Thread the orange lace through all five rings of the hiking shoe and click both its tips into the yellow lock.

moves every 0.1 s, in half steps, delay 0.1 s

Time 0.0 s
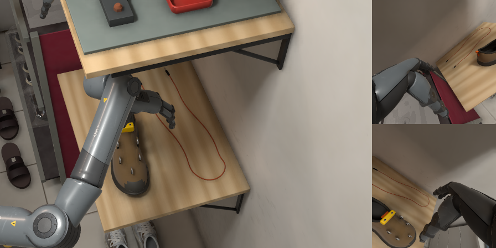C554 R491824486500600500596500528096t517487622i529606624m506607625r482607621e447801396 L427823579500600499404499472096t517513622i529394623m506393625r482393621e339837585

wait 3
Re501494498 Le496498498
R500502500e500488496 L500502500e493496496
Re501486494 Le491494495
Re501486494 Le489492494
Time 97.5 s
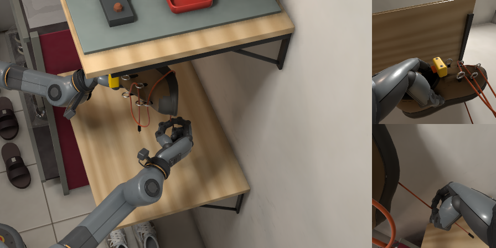C554 R508825488480507598598500520000t517539607i524549608m506544571r487540563e430820374 L484792500599497488500597474058t517491624i527419625m506414625r484412621e367847544

Rm500500497r500500497 Li500527494r494506500
Rm500500497r500500497 Li500527494r494506500
Rm500500497 Li500527494r494506500
Rm500500497r500501497 Li500527494r494506500
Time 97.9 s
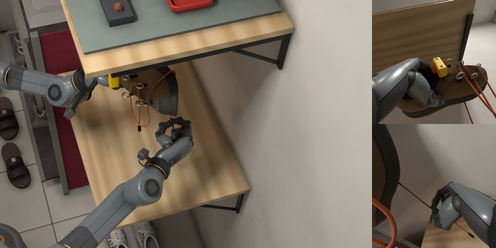C554 R508825488480507598598500520000t517539607i524549608m506544568r487540560e430820374 L484792500599497488500597474058t517491624i527419625m506414625r484412621e367847544

Rm500500497 Li500527494r494506500
R498498499m500500497 Lt507449484i500527494r494506500
R499498494500504500500m500501498r500501499 Li500527494r494506500
R499498490497508501500 Li500527494r494506500
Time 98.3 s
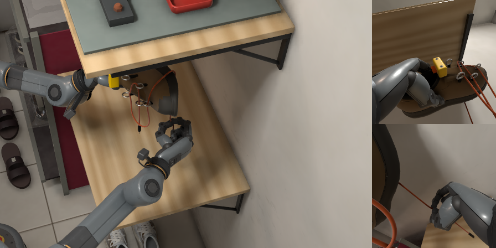C554 R508825487481507598598500519000t517539607i524549608m506544564r487541557e430820374 L484792500599497488500596474058t517491624i527419625m506414625r484412621e367847544

R500500486496510499500r500501499 Li500527494r494506500
R504498476496514499500r500501499 L498498499i500527494r494506500
R506498468496520499500 L500498500i500527494r494506500
R510494456493526500500 L503500499498498499500i500527494r494506500
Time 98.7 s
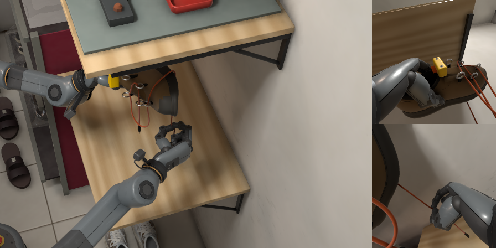C554 R510825482492510599600501508000t517539607i524549608m506545564r486543556e426823371 L484793500599497488500597474058t517491624i527419625m506414625r484412621e367847544

R513492444490530501500 L504502501i500527494r494506500
R513486437488530500500 L506506502501498498500i500527494r494506500
R511480433488530500500 L509514504503496499500i500527494r494506500
R503474430490528501500e473484461 L516526505503496499500i500527494r494506500
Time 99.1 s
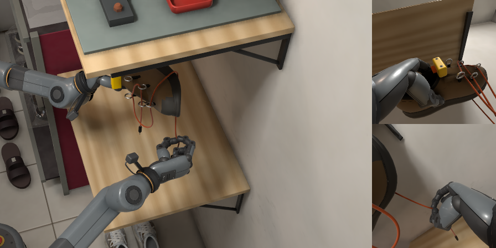C554 R514823469515519597599500485000t517539607i524549608m506545564r486543556e419826364 L486795500599497490500597475058t517491624i527419625m506414625r484412621e368847544

R494466429492522502500e473470454 L517538507504498501500i500527494r494506500
R485458432494518501500e470462451 L517550507509498501500i500527494r494506500
R472450436497514501500 L519562508511498502500i500527494r494506500
R459442446500510500500 L519570508511498502500i500527494r494506500
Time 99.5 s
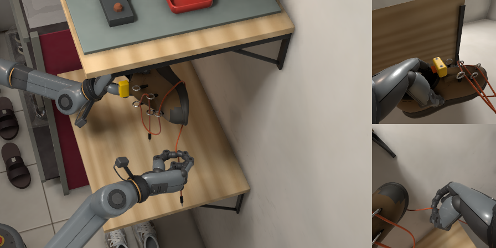C554 R511814454529523593596500470000t517539607i524549608m506545564r486543556e412818354 L490806502600499492499598481058t517491624i527419625m506414625r484412621e368845546

R447438460503504499500 L516576508511498502500i500527494r494506500
R442434476504500498500e461468465 L514574507513498502500i500527494r494506500
R441430492504496498500e469474475 L512568503512500503500i500527494r494506500
R442428508506494499500e480470482 L509558501511500502500i500527494r494506500
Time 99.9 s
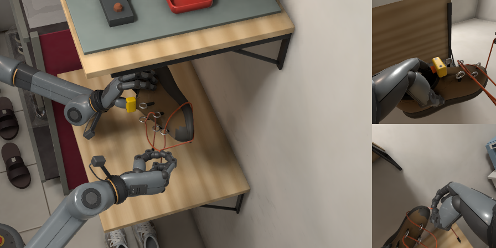C554 R499800448530521593595500469000t517539607i524549608m506545564r486543556e404810345 L494823503600502493497599490058t518491624i527419625m506414625r484412621e369843548

R444428520506494499500e490464486 L503548499509498501500i500527494r494506500
R447432532506494499500e505470496 L498538496508500503500i500527494r494506500
R455438547507494497500e522478507 L494526494506500502500i500527494r494506500
R464444558507494497500 L493516493504500501500i500527494r494506500
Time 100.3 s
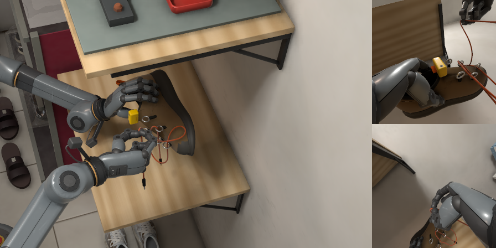C554 R488785455526516595596500474000t517539607i524549608m506545564r486543556e405804344 L494832502600504493496600496058t518491624i527419625m506414625r484412621e369843548

R471454562507496497500 L490510493i500527494r494506500
R480466563506496499500e554526538 L488508492503500499500i500527494r494506500
R487474563506496499500e560534551 L486504493i500527494r494506500
R494484561e555528551 L486502493i500527494r494506500
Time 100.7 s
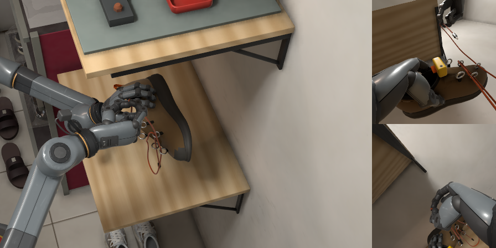C554 R484777469523512597597500476000t517539607i524549608m506545564r486543556e416807353 L492834501600505493495600499058t518491624i527419625m506414625r484412621e368844548

R500494555504498498500e546524547 L487500494i500527494r494506500
R501500549e539524547 L489498495i500527494r494506500
R503502543503500499500e531520540 L491496496i500527494r494506500
R502504533 L492496497i500527494r494506500
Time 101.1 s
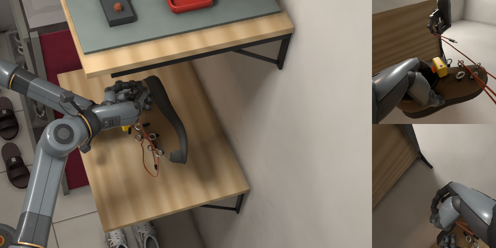C554 R484777480523509597597500477000t517539607i524549608m506545564r486543556e425812363 L490835500600505493495600499058t518491624i527419625m506414625r484412621e366845548

R503504521 Li500527494r494506500
R503502514 Li500527494r494506500
R502502508e506514513 Li500527494r494506500
Re502518511 Li500527494r494506500
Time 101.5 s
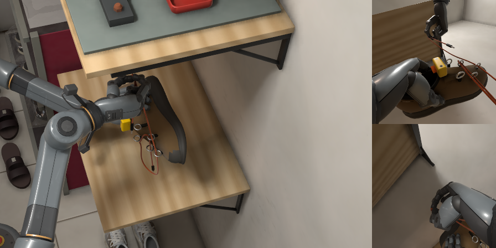C554 R485777484523509597597500477000t517539607i524549608m506545564r486543556e428814367 L489835500600505493495600499058t518491624i527419625m506414625r484412621e366845548

R500500500 Li500527494r494506500
Li500527494r494506500
Li500527494r494506500
Li500527494r494506500
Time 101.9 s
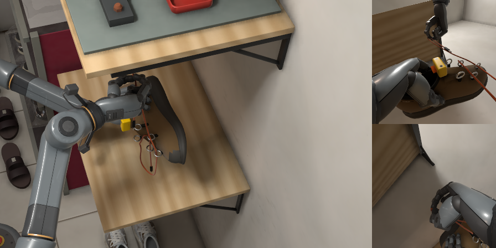C554 R486778484523509597597500477000t517539607i524549608m506545564r486543556e428816367 L489835500600505493495600499058t518491624i527419625m506414625r484412621e366846548

Li500527494r494506500
Li500527494r494506500
Li500527494r494506500
Li500527494r494506500
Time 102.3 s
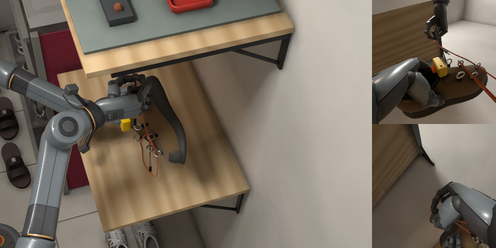C554 R486778484523509597597500477000t517539607i524549608m506545564r486543556e428816367 L489835500600505493495600499058t518491624i527419625m506414625r484412621e366846548

Li500527494r494506500
Lt505449484i500527494r494506500
Li500527494r494506500
Li500527494r494506500
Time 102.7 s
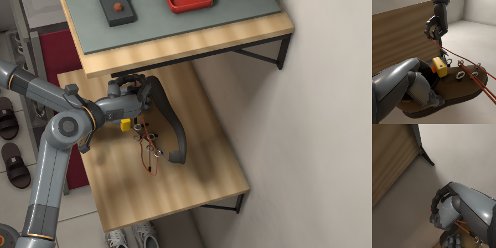C554 R486778484523509597597501477000t517539607i524549608m506545564r486543556e428816367 L489835500600505493495600499058t517491624i527419625m506414625r484412621e366846548

R497498501 Li500527494r494506500
Li500527494r494506500
Li500527494r494506500
Li500527494r494506500
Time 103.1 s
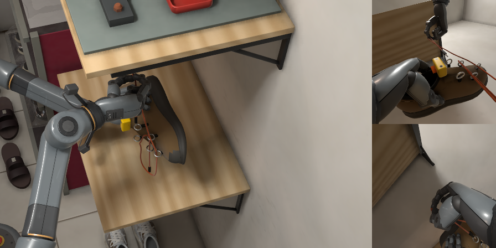C554 R486778484523509597597500477000t517539607i524549608m506545564r486543556e428816368 L489835500600505493495600499058t517491624i527419625m506414625r484412621e366846548

Li500527494r494506500
Li500527494r494506500
Li500527494r494506500
Li500527494r494506500
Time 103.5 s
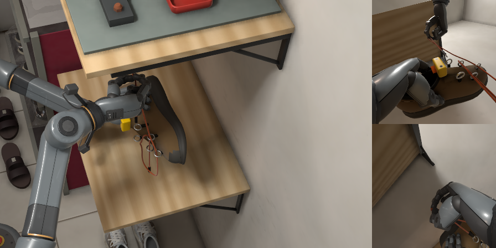C554 R486778484523509597597500477000t517539607i524549608m506545564r486543556e428816368 L489835500600505493495600499058t517491624i527419625m506414625r484412621e366846548

Li500527494r494506500
Li500527494r494506500
Li500527494r494506500
Li500527494r494506500
